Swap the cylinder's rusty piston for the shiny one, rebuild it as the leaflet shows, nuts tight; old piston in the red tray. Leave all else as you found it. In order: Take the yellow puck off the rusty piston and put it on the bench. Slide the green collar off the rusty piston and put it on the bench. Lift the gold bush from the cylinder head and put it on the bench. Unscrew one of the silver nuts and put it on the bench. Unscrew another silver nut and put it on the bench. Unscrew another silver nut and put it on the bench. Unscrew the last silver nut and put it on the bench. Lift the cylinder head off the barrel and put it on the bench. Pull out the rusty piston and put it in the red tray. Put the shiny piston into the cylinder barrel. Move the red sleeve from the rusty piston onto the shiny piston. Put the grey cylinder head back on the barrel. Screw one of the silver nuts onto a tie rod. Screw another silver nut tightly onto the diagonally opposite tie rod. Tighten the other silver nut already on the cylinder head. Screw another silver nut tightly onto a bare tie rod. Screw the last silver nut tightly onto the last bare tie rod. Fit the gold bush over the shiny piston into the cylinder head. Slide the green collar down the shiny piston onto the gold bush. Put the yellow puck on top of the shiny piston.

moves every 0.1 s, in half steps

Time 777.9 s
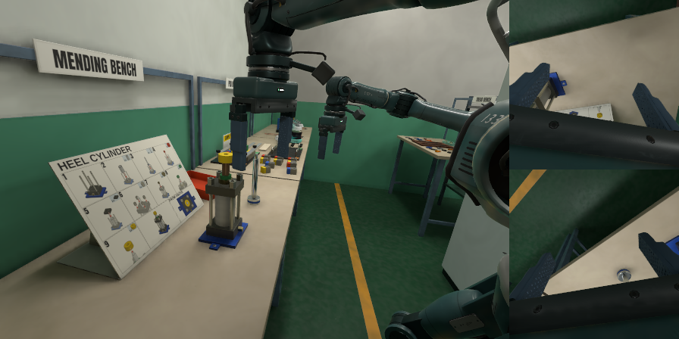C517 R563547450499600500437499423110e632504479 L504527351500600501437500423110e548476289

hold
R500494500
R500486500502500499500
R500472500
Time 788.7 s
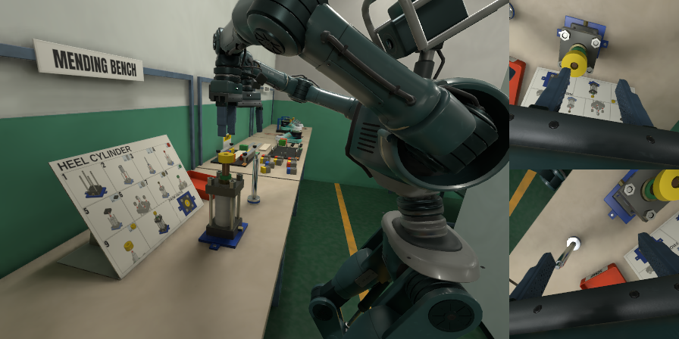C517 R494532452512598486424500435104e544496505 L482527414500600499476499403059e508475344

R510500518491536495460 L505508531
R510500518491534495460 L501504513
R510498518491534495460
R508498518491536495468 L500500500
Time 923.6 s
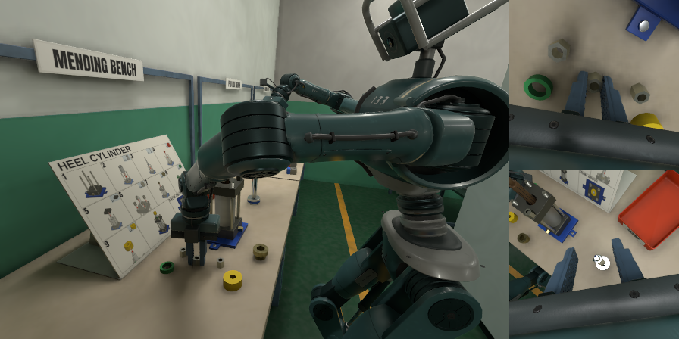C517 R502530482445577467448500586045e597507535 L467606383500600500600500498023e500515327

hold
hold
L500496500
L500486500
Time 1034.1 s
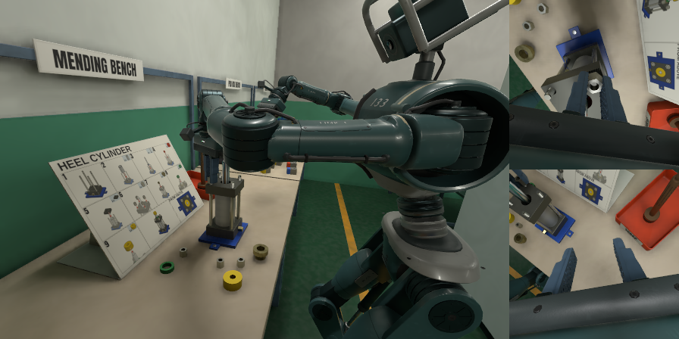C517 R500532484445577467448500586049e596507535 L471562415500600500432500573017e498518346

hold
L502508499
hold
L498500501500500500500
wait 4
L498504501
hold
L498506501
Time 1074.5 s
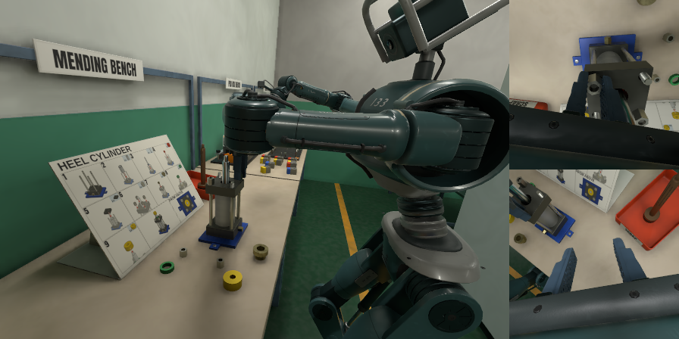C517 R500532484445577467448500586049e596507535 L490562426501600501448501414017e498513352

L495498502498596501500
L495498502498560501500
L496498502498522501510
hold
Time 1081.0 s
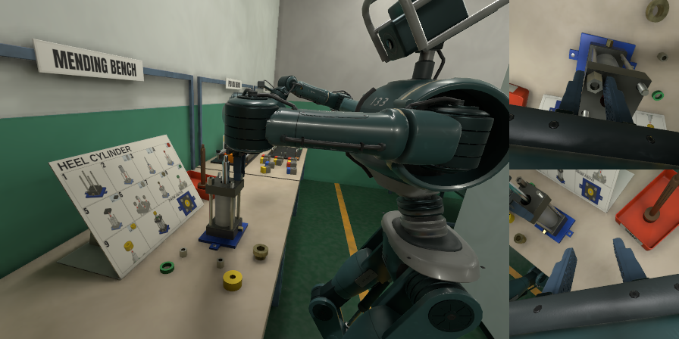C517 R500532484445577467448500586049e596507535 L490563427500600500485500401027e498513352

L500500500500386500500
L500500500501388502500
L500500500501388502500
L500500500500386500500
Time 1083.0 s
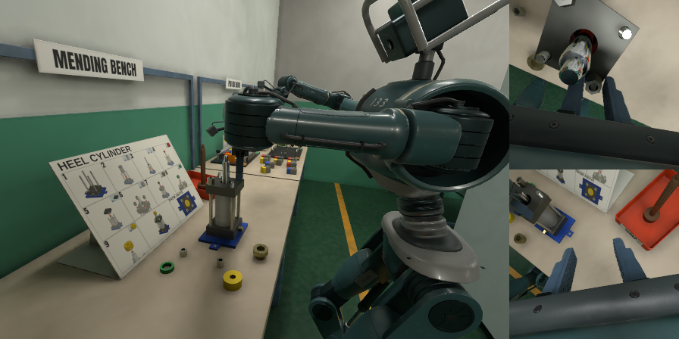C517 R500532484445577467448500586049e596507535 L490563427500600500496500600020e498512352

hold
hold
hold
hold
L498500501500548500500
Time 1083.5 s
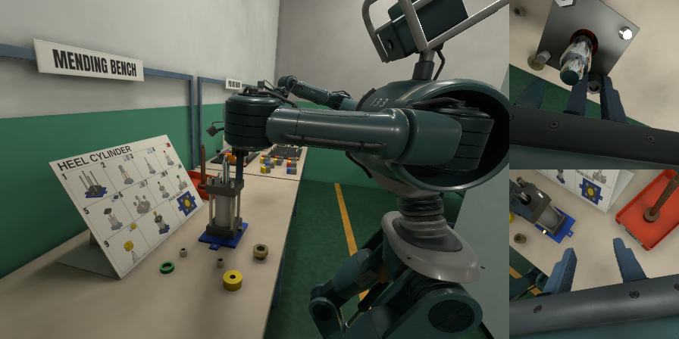C517 R500532484445577467448500586049e596507535 L490563427500600500496500600017e498512352

L499500503500594500500
L498500501500610500500
L500500500499612498500
L500500500499614498500
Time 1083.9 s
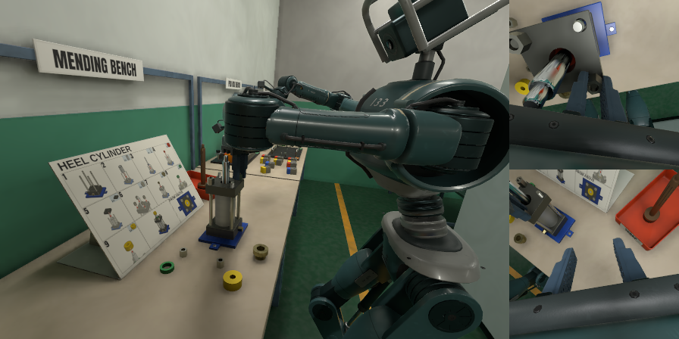C517 R500532484445577467448500586049e596507535 L490563427499600500573500568017e498512352

L500500500499614498500
L498500501499612498500
L498500501497612499500
L497500499497612499500
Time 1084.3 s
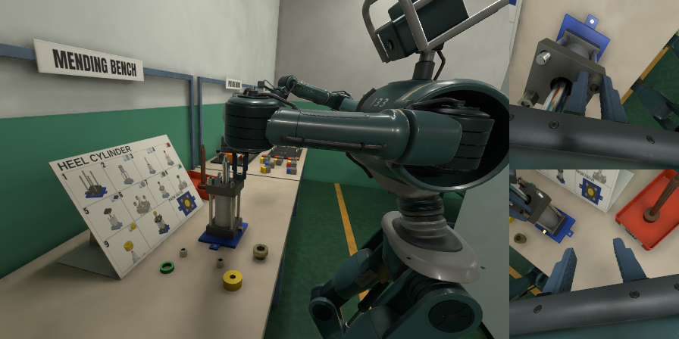C517 R500532484445577467448500586049e596507535 L490563427500600501600500492017e498512352

L497500499497612499500
L497500499497612499500
L497498499497612499500
L497498499498612501500
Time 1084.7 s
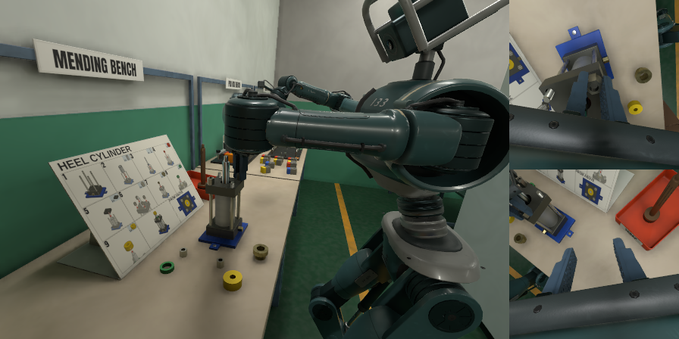C517 R500532484445577467448500586049e596507535 L490563427500600501561501420017e498513352

L496498500498612501500
L496498500498612501500
L496498502498612501500
L496498502498612501500
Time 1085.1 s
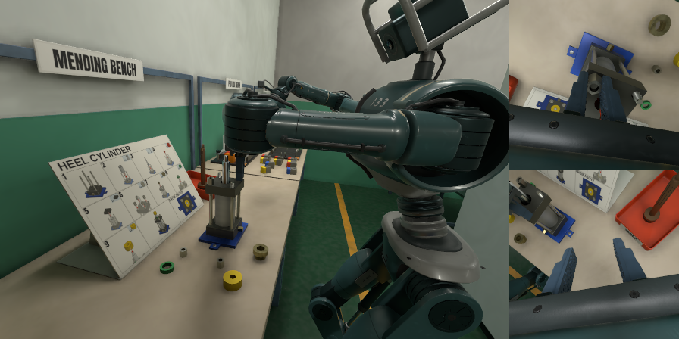C517 R500532484445577467448500586049e596507535 L490563427500600501492501400017e498513352

L496498502498614501500
L496498502498612501500
L496498502498604501500
L496498502498566501500
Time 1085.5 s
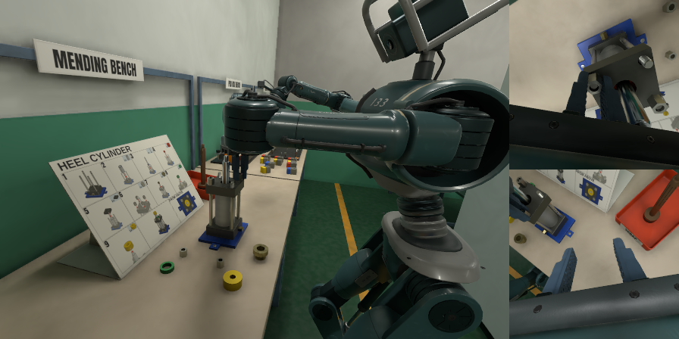C517 R500532484445577467448500586049e596507535 L490563426501600501418501443017e498513352

L496498502498524501510
L497498503
L499500503498492501500
L500502500498454501500
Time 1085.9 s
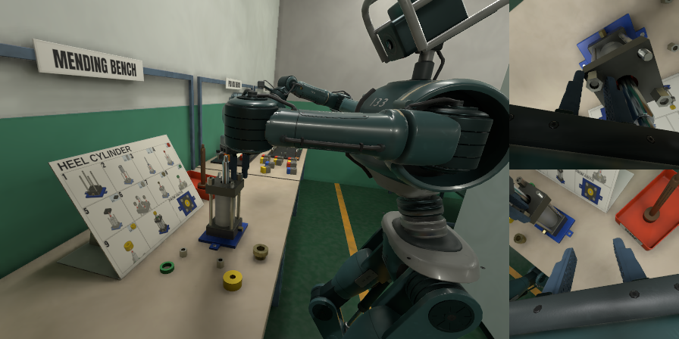C517 R500532484445577467448500586049e596507535 L490563427500600500419500442027e498513353

L500502500500412500500
L500502500500390500500
L500500500500388500500
L500500500501388502500
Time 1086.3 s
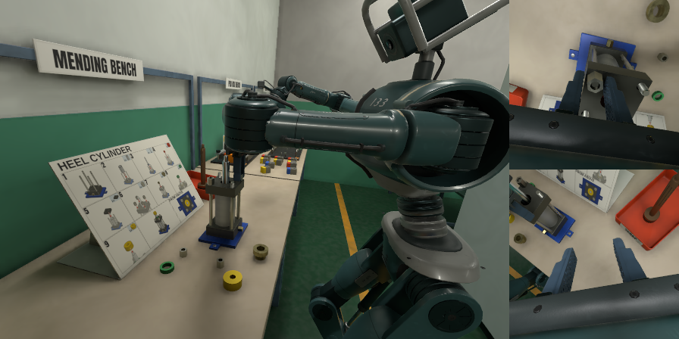C517 R500532484445577467448500586049e596507535 L490563427500600500485500401027e498513353

L500500500501386502500
L500500500500386500500
L500500500500388500500
L502500499500388500500
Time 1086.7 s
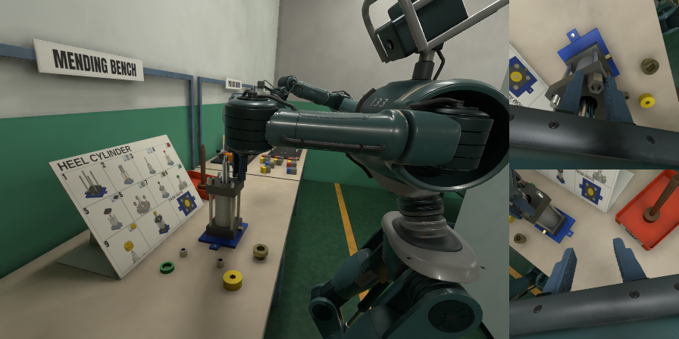C517 R500532484445577467448500586049e596507535 L490563427500600500555500417027e498513353

L502500499501388502500
L500500500501388502500
L500500500500388500500
L500500500500386500500
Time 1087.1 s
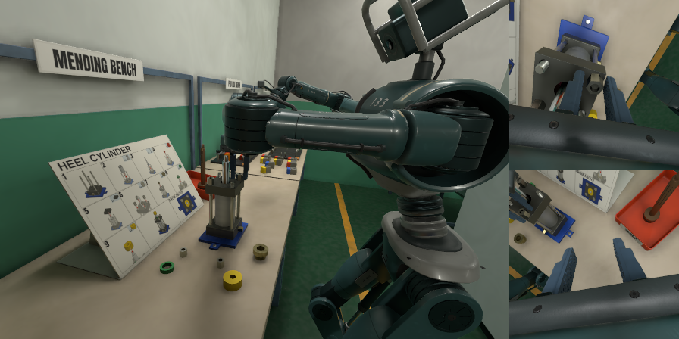C517 R500532484445577467448500586049e596507535 L490563427500600500600500495027e498513353

L500500500501386502500
L500500500501388502500e500494500
L500500500500388500500
L500500500500388500500
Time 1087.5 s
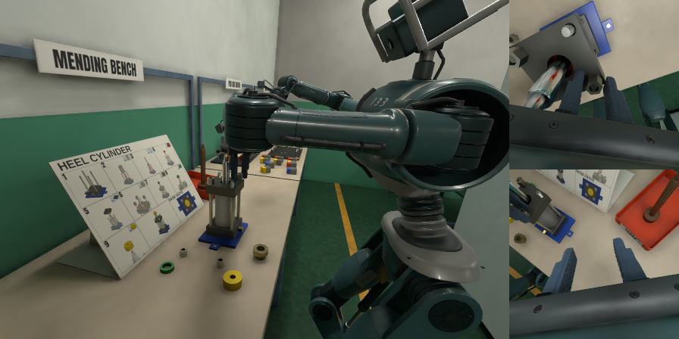C517 R500532484445577467448500586049e596507535 L490563427500600500570500571027e498512353

L500500500500386500500
L500500500501388502500
L500500500501396502500
L500500500500434500500
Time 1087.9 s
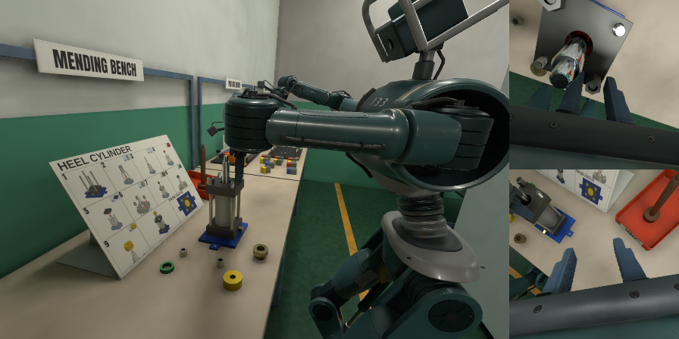C517 R500532484445577467448500586049e596507535 L490563427500600500501500600027e498513352

L500500500500476500500
L500500500500496500500
L500500500500500500473
hold
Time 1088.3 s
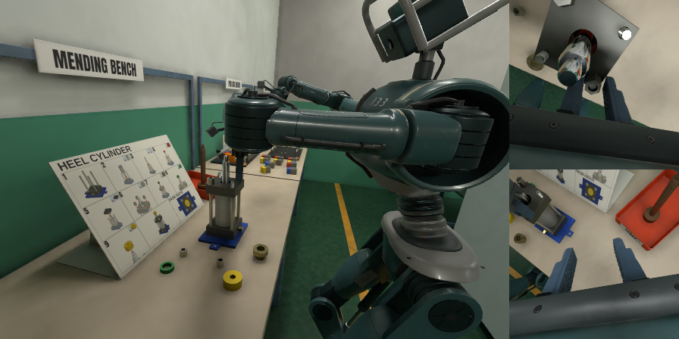C517 R500532484445577467448500586049e596507535 L490563427500600500496500600021e498513353

hold
hold
hold
hold
L499500503500546500500
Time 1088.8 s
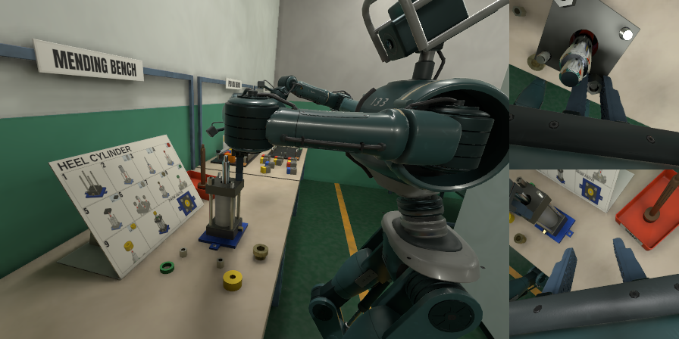C517 R500532484445577467448500586049e596507535 L490563427500600500500500600017e498513352

L499500503500592500500
L501500502500612500500
L501500502499614498500
L500500500499612498500
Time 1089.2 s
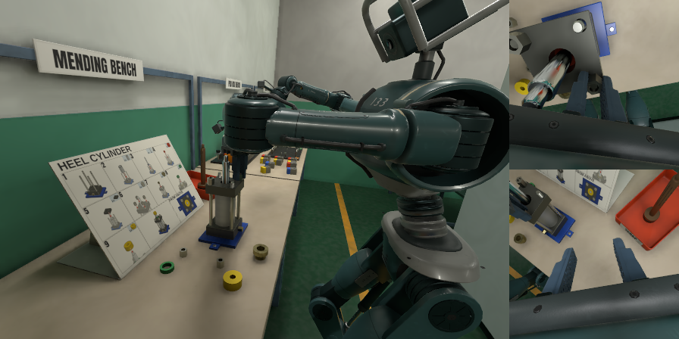C517 R500532484445577467448500586049e596507535 L490563427499600500573500569017e498513352

L500500500499612498500
L498500501499612498500
L498500501499612498500
L498500501497612499500
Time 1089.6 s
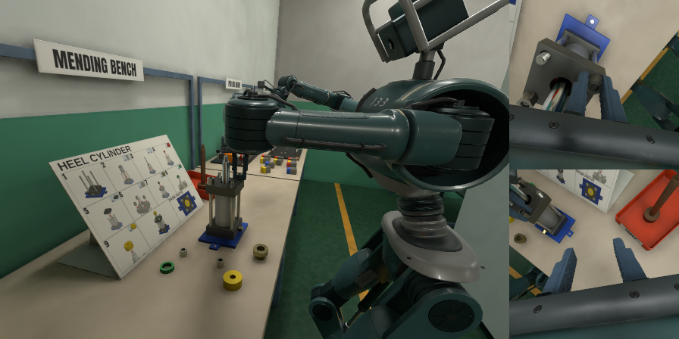C517 R500532484445577467448500586049e596507535 L490563427500600501600500493017e498513352

L498498501497604499500
L497498499497566499500
hold
hold
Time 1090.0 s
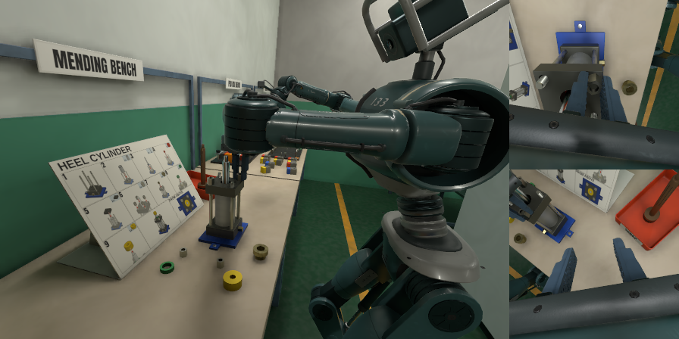C517 R500532484445577467448500586049e596507535 L490563427500600501589500454017e498513352

hold
L496498500498518501500
L496498500498536501500
L496498500498542501500
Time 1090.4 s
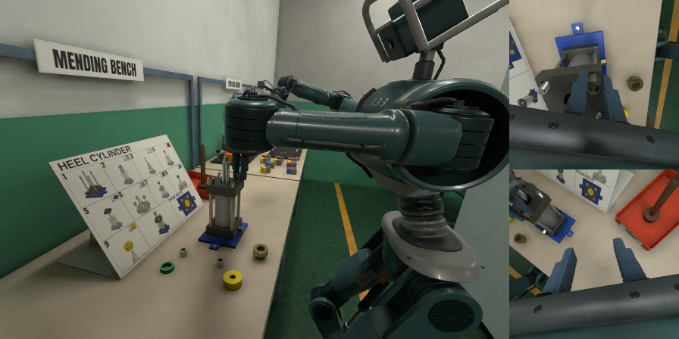C517 R500532484445577467448500586049e596507535 L490563427500600501580500440017e498513352

L496498500498542501500
L496498500498544501500
L496498500498544501500
L496498500498544501500
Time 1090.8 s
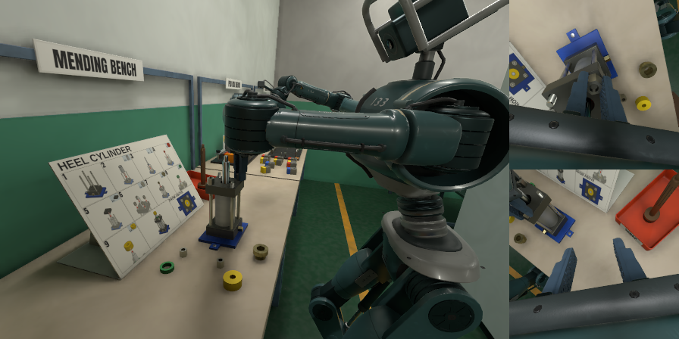C517 R500532484445577467448500586049e596507535 L490563427500600501556501417017e498513352

L496498502498544501500
L496498502498544501500
L496498502498542501500
L496498502498542501500
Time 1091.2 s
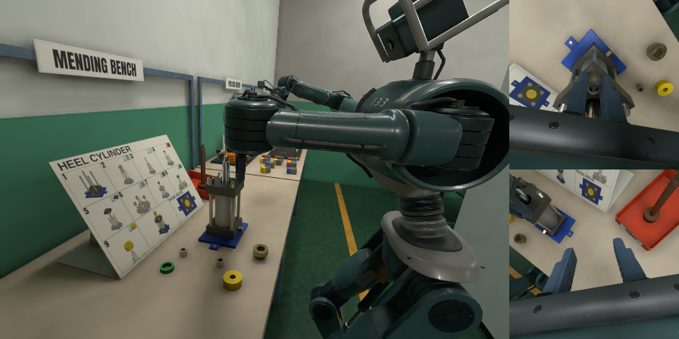C517 R500532484445577467448500586049e596507535 L490563427500600501526501404017e498513352

L496498502498544501500
L496498502498544501500
L496498502498544501500
L495498502498544501500
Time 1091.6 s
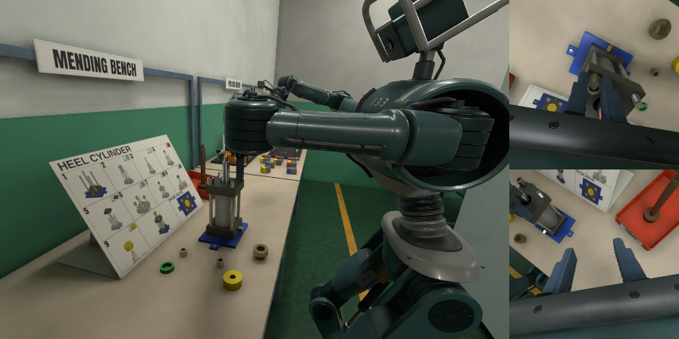C517 R500532484445577467448500586049e596507535 L490563427500600501497501400017e498513352

L495498502498544501500
L495498502498542501500
L495498502498542501500
L495498502498544501500
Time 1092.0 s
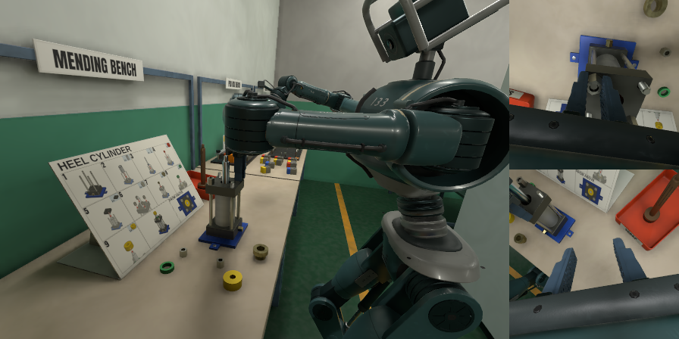C517 R500532484445577467448500586049e596507535 L490563426500600500462501408017e498513352

L498500501500484500500
hold
hold
hold
hold
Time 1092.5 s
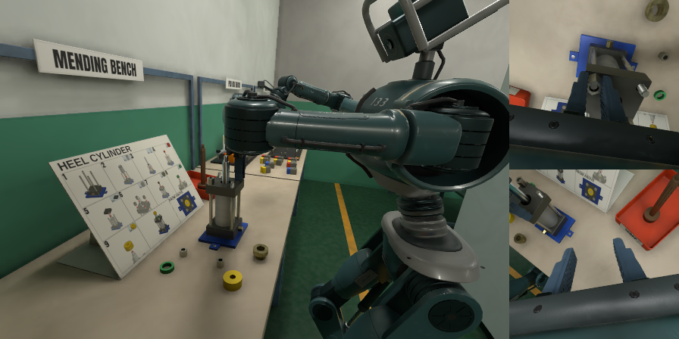C517 R500532484445577467448500586049e596507535 L490563426500600501471501404017e498513352

L498500501500518500500
L498500501500536500500
L498500501500530500500
hold
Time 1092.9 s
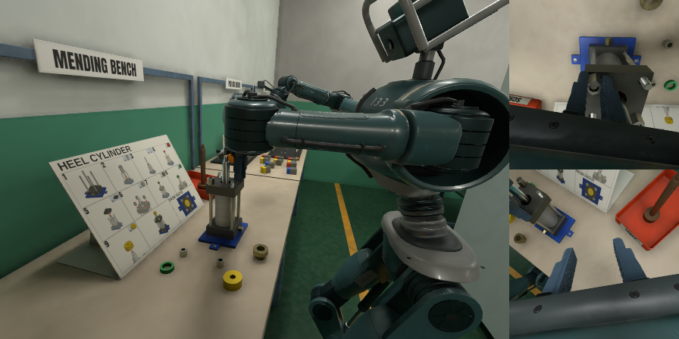C517 R500532484445577467448500586049e596507535 L490563426500600500455501411017e498513352

hold
L498500501500514500500
L498500501500526500500
L499500503500520500500
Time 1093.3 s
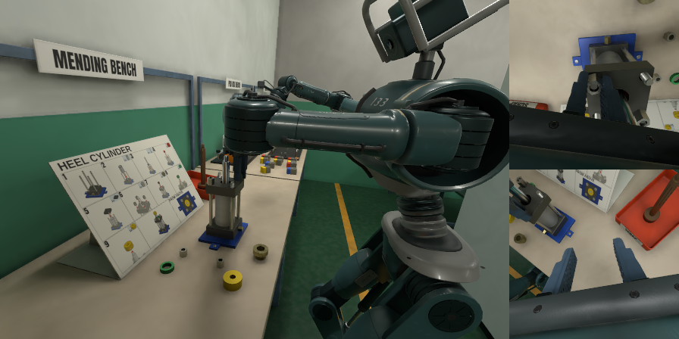C517 R500532484445577467448500586049e596507535 L490563426500600500446500416017e498513352

hold
hold
L499500503500510500500
L499500503500516500500
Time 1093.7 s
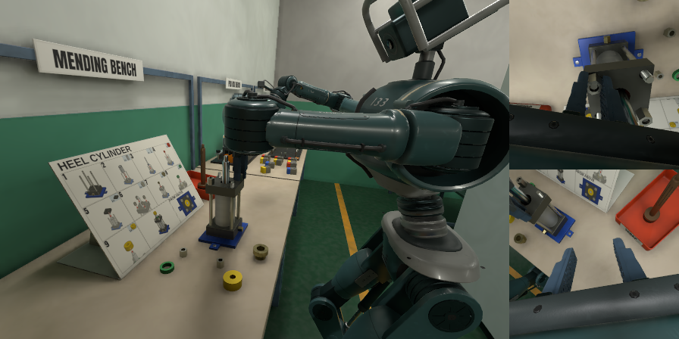C517 R500532484445577467448500586049e596507535 L490563426500600500442500418017e498513352

L499500503500514500500
hold
hold
L500500500500500500500
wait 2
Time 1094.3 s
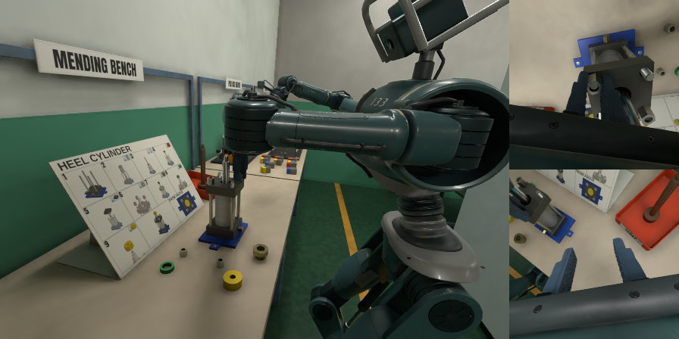C517 R500532484445577467448500586049e596507535 L490563426500600500439500421017e498513352

hold
L500500500500500500510
hold
hold
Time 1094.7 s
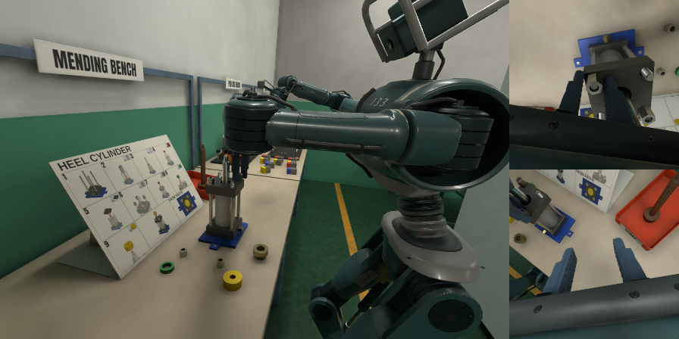C517 R500532484445577467448500586049e596507535 L490563426500600500439500421027e498513352

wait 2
L500490500
L498478501
L499466503500494500500
L501462502500484500500
